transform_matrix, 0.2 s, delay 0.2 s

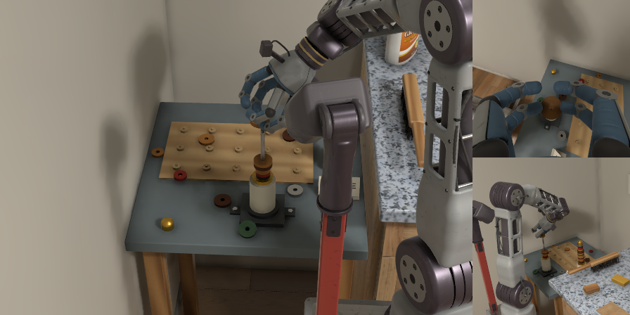R 608 332 243, -24 67 -71, 94 34 1, 15, tips 19 -20 129, 18 11 128, -18 21 131, -18 -22 131. Camera -563 249 1118, 77 7 -64, 8 -100 -2
matrix: -0.247 0.940 -0.235 0.608 0.664 0.341 0.665 0.332 0.706 0.008 -0.708 0.243; gripper: 0.015; thumb: 0.019 -0.020 0.129; index: 0.018 0.011 0.128; middle: -0.018 0.021 0.131; ring: -0.018 -0.022 0.131

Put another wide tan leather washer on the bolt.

matrix: -0.247 0.940 -0.236 0.609 0.665 0.341 0.664 0.326 0.705 0.008 -0.710 0.237; index: 0.018 0.011 0.127; middle: -0.018 0.012 0.127; ring: -0.018 -0.013 0.127
